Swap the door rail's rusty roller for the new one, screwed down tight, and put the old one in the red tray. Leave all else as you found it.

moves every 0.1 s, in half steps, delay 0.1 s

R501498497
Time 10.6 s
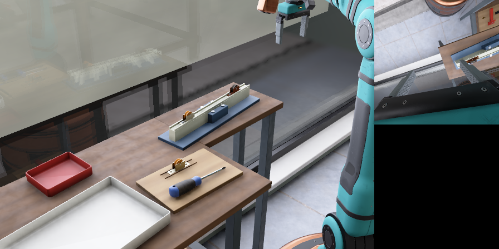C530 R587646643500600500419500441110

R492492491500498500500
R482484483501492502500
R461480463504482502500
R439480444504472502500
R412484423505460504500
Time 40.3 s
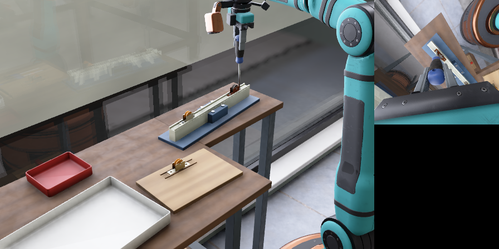C530 R542652640500600500553500415031

R506502494500354500500
R507502496500356500500
R507500496500358500500
R505494497500392500500
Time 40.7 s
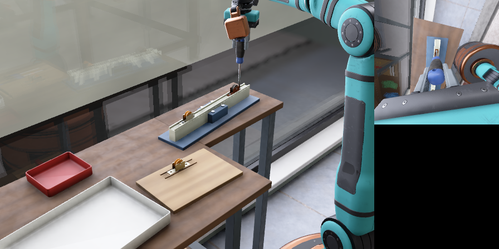C530 R543652639500600500598500482031

R503486498500440500500
R499484498501512502500
R497486499501576502500
R496492500500618500500
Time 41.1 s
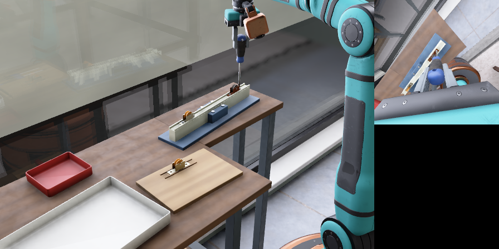C530 R543651639500600500600500509031

R494496501500636500500
R495498503500642500500
R495498503500644500500
R498496504501644502500
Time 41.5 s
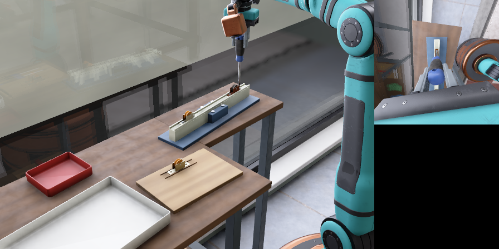C530 R542650639500600500584500445031

R499496506501644502500
R500496504503644501500
R501498506500644500500
R503498505500642500500
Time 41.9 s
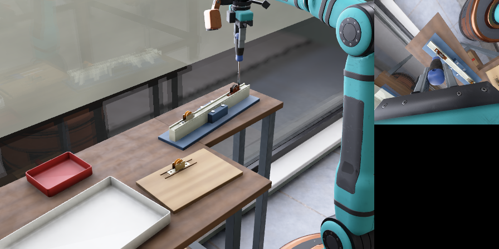C530 R542650641500600500505500400031

R505498504500642500500
R507496503500644500500
R507496500502644499500
R507498500502644499500
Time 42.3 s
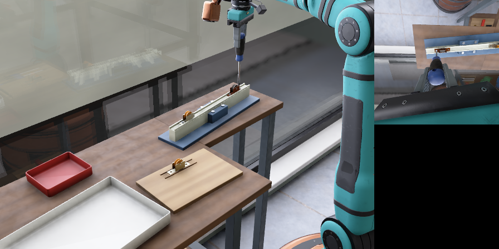C530 R543650642500600500430499429031

R508498497502644499500
R508498497500644500500
R508496497500644500500
R507496496500642500500
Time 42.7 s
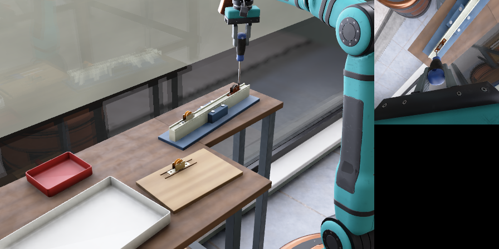C530 R544651642500600500400500504031

R506496494500642500500
R505498492499642498500
R504498491499644498500
R504498491499642498500
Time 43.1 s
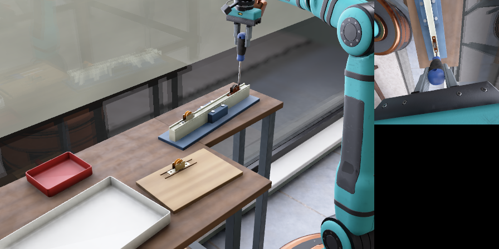C530 R545650641500600500435500576031

R502502492500610500500
R501510494500566500500
R500512496
hold
